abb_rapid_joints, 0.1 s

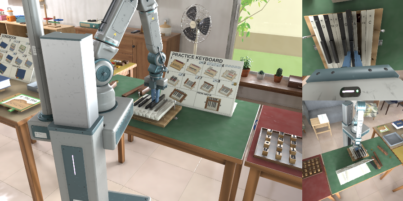R joints 39 27 -1 139 1 15 -23, 313 -208 862, -1 0 -100, -29 -96 0, 10. Torso joints 541. Base. Camera -880 -396 1431, 89 16 -43, 18 -98 2
MoveAbsJ [38.8,26.5,-0.7,138.7,0.9,15.2,-23.1], vmax, fine, tool0;
g_MoveTo 9.9;
Set_torso [540.8];
Set_base [0.0,0.0,0.0];

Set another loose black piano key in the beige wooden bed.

MoveAbsJ [38.8,27.4,-0.7,138.7,0.9,14.3,-23.1], vmax, fine, tool0;
g_MoveTo 0.0;
